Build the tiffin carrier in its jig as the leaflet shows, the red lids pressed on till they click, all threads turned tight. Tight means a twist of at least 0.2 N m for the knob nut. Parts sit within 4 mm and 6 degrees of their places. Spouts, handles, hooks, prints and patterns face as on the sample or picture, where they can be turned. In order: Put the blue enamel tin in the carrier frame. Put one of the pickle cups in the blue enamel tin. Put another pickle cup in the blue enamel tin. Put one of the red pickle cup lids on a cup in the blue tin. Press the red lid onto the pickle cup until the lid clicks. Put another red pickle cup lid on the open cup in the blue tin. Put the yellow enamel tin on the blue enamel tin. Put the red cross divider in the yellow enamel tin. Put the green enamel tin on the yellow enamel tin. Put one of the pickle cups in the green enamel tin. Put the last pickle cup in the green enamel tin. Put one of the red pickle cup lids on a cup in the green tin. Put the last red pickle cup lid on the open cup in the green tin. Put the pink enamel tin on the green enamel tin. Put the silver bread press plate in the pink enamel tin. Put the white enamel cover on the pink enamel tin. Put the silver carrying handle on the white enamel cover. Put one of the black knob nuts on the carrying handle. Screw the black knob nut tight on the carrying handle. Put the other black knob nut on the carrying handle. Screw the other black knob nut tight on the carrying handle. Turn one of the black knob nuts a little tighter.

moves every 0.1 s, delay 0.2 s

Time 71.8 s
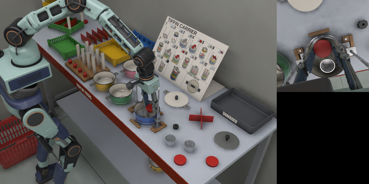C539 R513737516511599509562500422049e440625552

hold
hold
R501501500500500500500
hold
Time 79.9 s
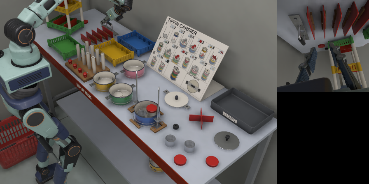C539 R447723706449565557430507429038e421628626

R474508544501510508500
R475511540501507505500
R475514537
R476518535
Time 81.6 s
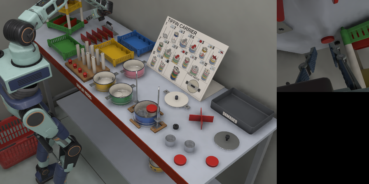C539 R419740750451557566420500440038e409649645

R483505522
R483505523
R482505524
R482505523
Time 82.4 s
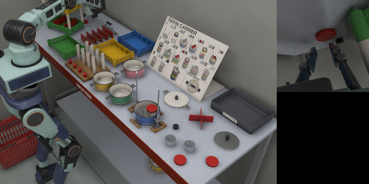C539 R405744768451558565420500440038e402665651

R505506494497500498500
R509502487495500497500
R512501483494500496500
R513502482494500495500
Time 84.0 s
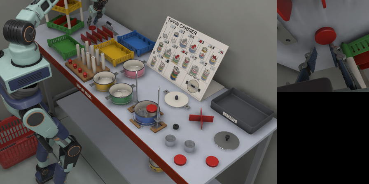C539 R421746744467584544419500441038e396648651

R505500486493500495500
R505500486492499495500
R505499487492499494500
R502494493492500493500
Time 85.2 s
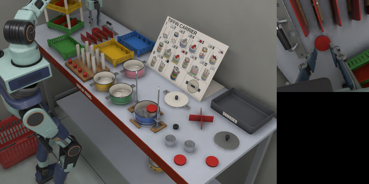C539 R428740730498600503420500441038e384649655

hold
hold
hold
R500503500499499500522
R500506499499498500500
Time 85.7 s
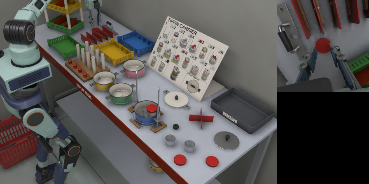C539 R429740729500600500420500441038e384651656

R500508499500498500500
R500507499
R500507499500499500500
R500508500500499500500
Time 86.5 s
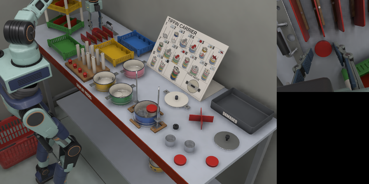C539 R429745729500600500422500438060e384654656

hold
R500500500500500500460
R500500500500500500460
R500500500500500500460
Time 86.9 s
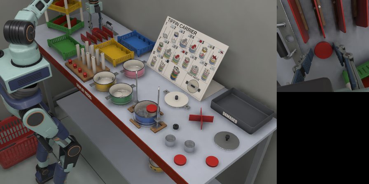C539 R429747729500600500422500438060e384655656

R500500500500500500490
R500500500500500500490
R500500500500500500490
hold
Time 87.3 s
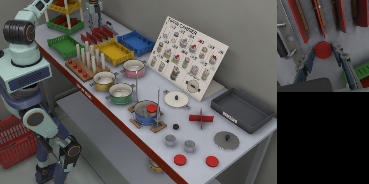C539 R429747729500600500422500438050e384655656

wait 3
R500491500
R500480499
R501466496
R503457492500499500500
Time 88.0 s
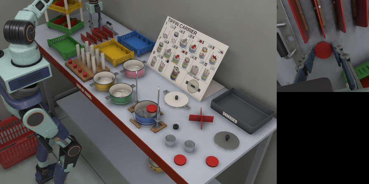C539 R429746729500600500422500438049e384654656

R506455482500497500500e489464492
R510460471500494500500
R513469462499492500500
R516477455499490500500
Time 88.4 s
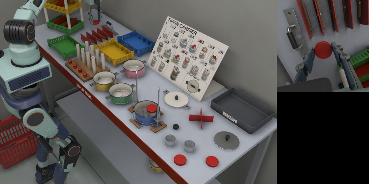C539 R430729725500600500423500436049e381641654

R517485452499490500500
R518487450499489500500
R518487451499490500500
R518487452499490500500
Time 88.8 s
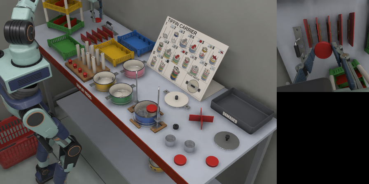C539 R436718707500600501433500426049e378622645

R517487451499490500500
R517487450499490500500
R518486451499490499500e503478477
R518487451499490500500e504480477
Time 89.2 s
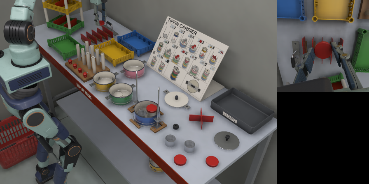C539 R444713685499600500445500416049e379609635

R518487451499490500500e506481476
R517487451500490500500e507482475
R517487451500490500500
R518486451499490500500
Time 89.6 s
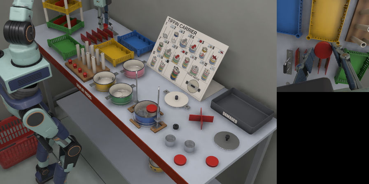C539 R451707664500600500459500409049e381600624

R518486451499490500500
R517487452499490500500
R517487452499490500500
R518487451499490499500
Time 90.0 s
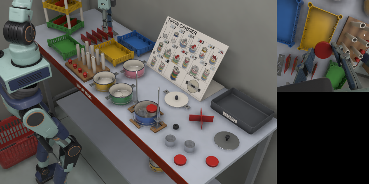C539 R458701642499600500473500404049e384593613

R518487450500490499500
R517487451500490500500
R517487451499490500500
R518487452499490500500
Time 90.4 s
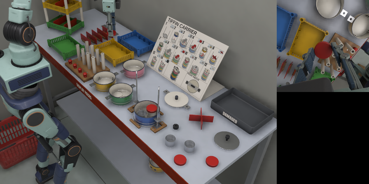C539 R466695621500600500488500401049e387588602

R518486452499490500500e509499489
R518487451500490500500e510500490
R517488452500490499500
R517488450499490499500
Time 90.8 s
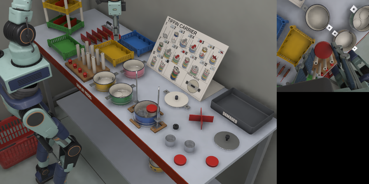C539 R474688597499600500506500400049e392587594

R517490450499490500500
R518493451499490500500
R519495451499490499500
R518496449500490499500
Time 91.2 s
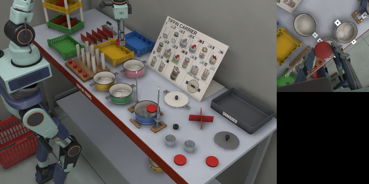C539 R480684578499600500519500402049e397588590

R518498449500490499500
R518500450499490500500
R518500450499490500500
R518500449499490499500
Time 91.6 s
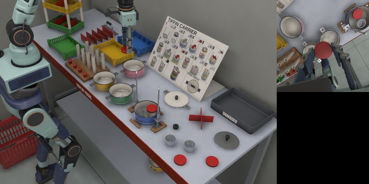C539 R488682556500600501533501406049e407591584

R517500449500490499500e525517479
R518500449500490499500
R518504450499489499500
R517510452499489499500
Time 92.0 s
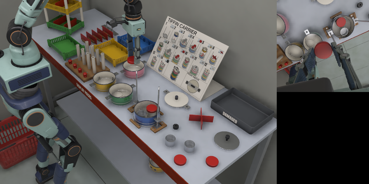C539 R495682534499600500547501412049e419598575

R514522459499491499500
R512535468500494499500
R508545482
R504551492
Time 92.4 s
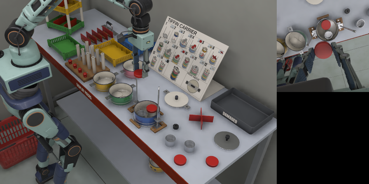C539 R502687514499600500560501420049e430608563

R501553499
R500553500e512516504
R500549500
R500543500
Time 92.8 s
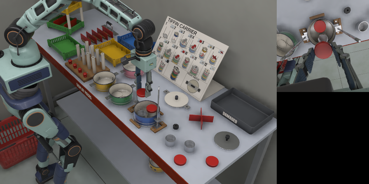C539 R504712508500600501562501422049e437618559

R499532500
R500519501
R500509501
hold
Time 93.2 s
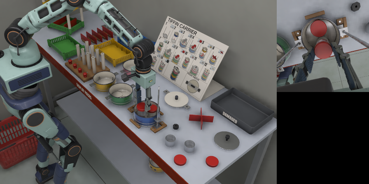C539 R504727508500600500562501422049e440623559

hold
hold
R500507500
R500513500
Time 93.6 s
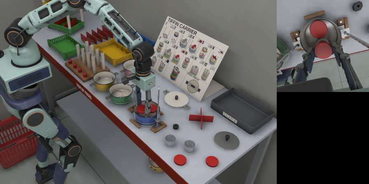C539 R504730508500600500562500422049e441623558

R500515500
R500512500
R500510500
R500510500
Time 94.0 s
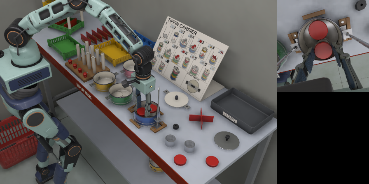C539 R504735509500600500562500422050e442625558

R500513499
R499511500
hold
hold
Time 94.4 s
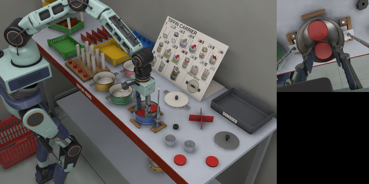C539 R504737508500600500562500422050e442627557

R500510500
hold
R501501500
hold
hold
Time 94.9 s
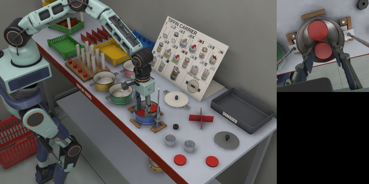C539 R504737508500600500562500422049e442627557

hold
R500500500
hold
hold
hold
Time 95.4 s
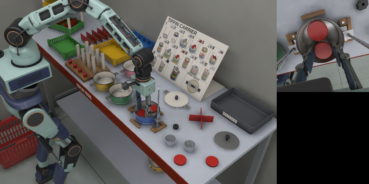C539 R504737508500600500562500422049e442627557

R500500500500500500510
R500500500500500500506
hold
hold
hold
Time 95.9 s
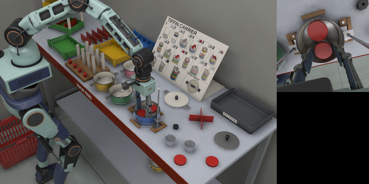C539 R504737508500600500562500422056e442627557

R500498500
R499495500
R499484500
R500469501
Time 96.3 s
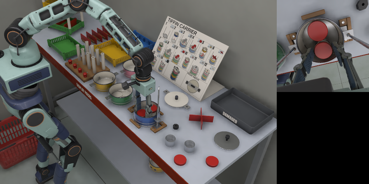C539 R504736508500600500562500422056e442626558

R503457502500501500500
R504453503500503500500
R505453504500505501500
R507452505500508501500
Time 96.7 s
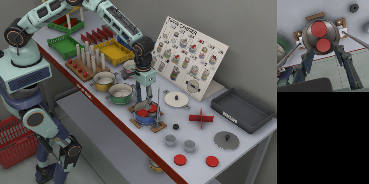C539 R505722509500600500561500421056e439621559

R508453506500509500500
R509453506500509500500e498497503
R510456506500509500500
R511459508500508500500
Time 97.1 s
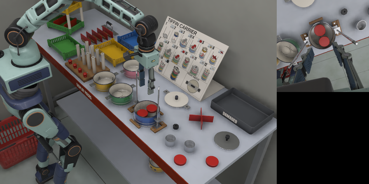C539 R508701511500600500552500414056e436616560

R511471508501507501500
R512485507501505501500
R510497505
R504500503500501500500
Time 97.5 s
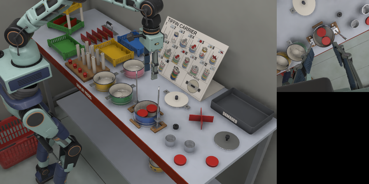C539 R513686514500600500541500409056e436617559

R500500501
hold
hold
hold
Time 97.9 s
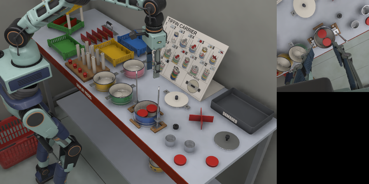C539 R514685515499600500540500408056e438619559

R495496505500501500540
R489493511500502500540
R479494521500504499540
R470498528500506500540
R465499533500506500540
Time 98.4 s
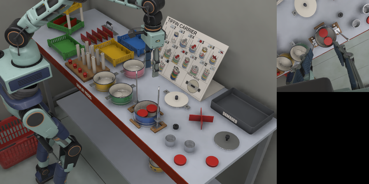C539 R511684519500600500538500407073e433612564

R464500534500507501540
R463503534500508501531e466473527
R464507534500507501500e467477523
R465513534501507501500e467480518
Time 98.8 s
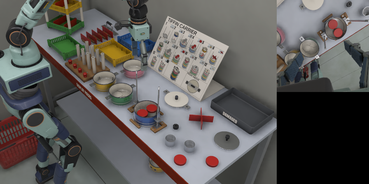C539 R498683531501600500530500405122e422600574

R466519531501508501500
R469525529500508501500
R471530528500507501500
R473534526500507501500
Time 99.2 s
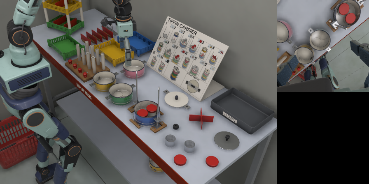C539 R483688545501600500518500402138e407591582

R475537524501507501500
R476537523501507501500
R475537523500507501500
R475536524500507500500
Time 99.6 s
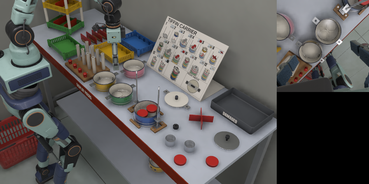C539 R471703557500600500508500400138e400588586

R476536524500507500500
R478533521500506500500
R480530519501505500500
R486521514501504500500e503505510
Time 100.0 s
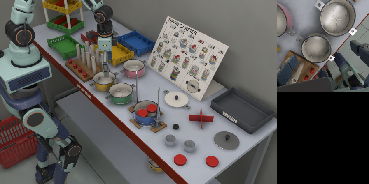C539 R460721568500600499496499400138e400590591

R491512508500503500500e502504508
R496505504
R499501501
hold
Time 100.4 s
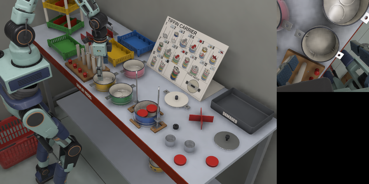C539 R454729573500600499490499400138e401591594

hold
R502507502
R503514504500499500500
R503520503
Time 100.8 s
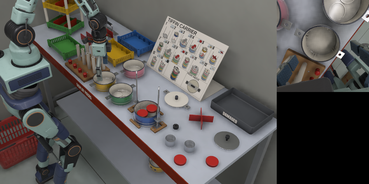C539 R454729574500600500490500400138e402592594

R501522502
R500523500
R500522500
R500518500
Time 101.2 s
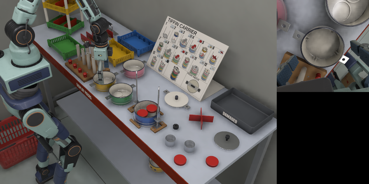C539 R455737575500600499491499400138e408595596

R500513500
R500507500
hold
R500500500
